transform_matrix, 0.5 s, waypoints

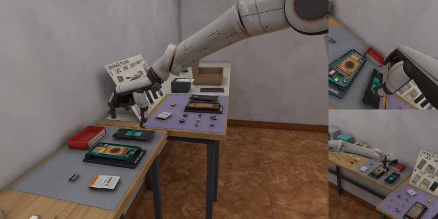R 818 -45 96, 28 0 -96, 87 43 25, 67, tips 21 3 177, 21 122 178, 8 62 106, -14 57 94, -31 56 85. Camera 199 419 409, 63 -69 -35, -75 -66 -5
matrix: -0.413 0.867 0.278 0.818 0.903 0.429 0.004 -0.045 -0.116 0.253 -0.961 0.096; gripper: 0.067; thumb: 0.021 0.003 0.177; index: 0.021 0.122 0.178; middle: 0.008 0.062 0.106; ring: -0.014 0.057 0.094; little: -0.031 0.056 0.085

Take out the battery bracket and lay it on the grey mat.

matrix: -0.383 0.807 0.450 0.812 0.905 0.426 0.006 -0.009 -0.187 0.410 -0.893 0.098; gripper: 0.038; thumb: 0.021 0.024 0.171; index: 0.023 0.099 0.157; little: -0.030 0.056 0.085
